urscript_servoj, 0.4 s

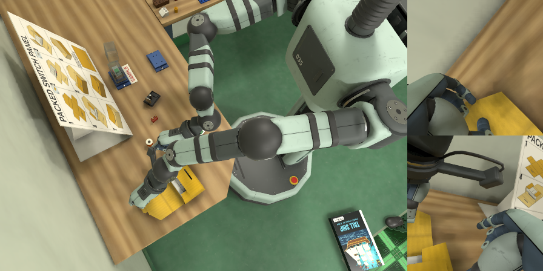R joints 69 11 91 89 51 72 -8, 558 47 60, 36 34 -87, 88 -43 20, 59, tips 16 -9 103, 13 89 104, 5 37 62, -9 34 55. L joints 102 -5 17 62 28 -6 11, 649 146 20, -7 -1 -100, -95 -32 7, 15, tips 14 -22 91, 13 -62 94, 5 -37 63, -8 -34 55. Torso joints 739. Base. Camera 568 332 947, -16 -33 -93, -95 31 5
servoj([1.2032, 0.1843, 1.5908, 1.5564, 0.8855, 1.2528, -0.1478]) # right
rq_move(68) # right
set_thumb([0.016, -0.009, 0.103]) # right
set_index([0.013, 0.089, 0.104]) # right
set_middle([0.005, 0.037, 0.062]) # right
set_ring([-0.009, 0.034, 0.055]) # right
servoj([1.7807, -0.0840, 0.2966, 1.0876, 0.4939, -0.1051, 0.1854]) # left
rq_move(209) # left
set_thumb([0.014, -0.022, 0.091]) # left
set_index([0.013, -0.062, 0.094]) # left
set_middle([0.005, -0.037, 0.063]) # left
set_ring([-0.008, -0.034, 0.055]) # left
set_torso([0.739])
set_base([0.000, 0.000, 0.0000])

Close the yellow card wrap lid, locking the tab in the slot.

servoj([1.2128, 0.1672, 1.5215, 1.5379, 0.8385, 1.2696, -0.1541]) # right
rq_move(81) # right
set_thumb([0.004, -0.005, 0.102]) # right
servoj([1.8502, -0.0686, 0.3486, 1.2397, 0.5463, 0.0316, 0.2137]) # left
rq_move(255) # left
set_index([0.015, -0.050, 0.089]) # left
set_middle([0.005, -0.037, 0.062]) # left
set_ring([-0.009, -0.034, 0.055]) # left
set_torso([0.737])
set_base([0.000, 0.000, 0.0001])
